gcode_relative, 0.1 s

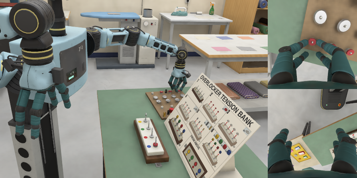R 260 -396 349, 0 0 -100, 0 100 0, 112, tips 19 -66 131, 19 66 131, -19 66 131, -19 -66 131. L 484 552 34, 0 0 -100, -69 -73 0, 18, tips 19 16 131, 19 -17 131, -19 -18 131, -19 18 131. Base. Camera 578 -807 660, -23 87 -44, 96 28 5

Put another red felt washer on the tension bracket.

T2 G91 G1 X0.0 Y0.0 Z0.0 A0.0 B0.0 C0.0 S0.7
T2 M100 (thumb) 0.0 -3.5 -1.0
T2 M100 (index) 0.0 5.4 -1.0
T2 M100 (middle) 0.0 5.3 -2.2
T2 M100 (ring) 0.0 -5.1 -0.9
